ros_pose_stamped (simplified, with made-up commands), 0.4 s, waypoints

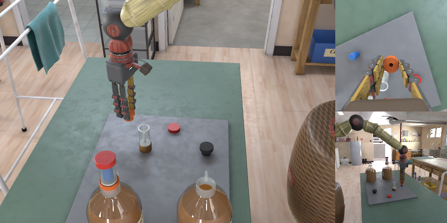R 714 -86 129, 0 0 -100, -41 -91 0, 37. Camera 524 785 799, 6 -79 -61, -100 -6 -2
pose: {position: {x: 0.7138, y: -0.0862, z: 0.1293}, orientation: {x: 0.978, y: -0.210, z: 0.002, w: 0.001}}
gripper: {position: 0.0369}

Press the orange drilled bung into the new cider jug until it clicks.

pose: {position: {x: 0.6899, y: -0.0475, z: 0.1929}, orientation: {x: 0.978, y: -0.210, z: 0.000, w: 0.001}}
gripper: {position: 0.0345}
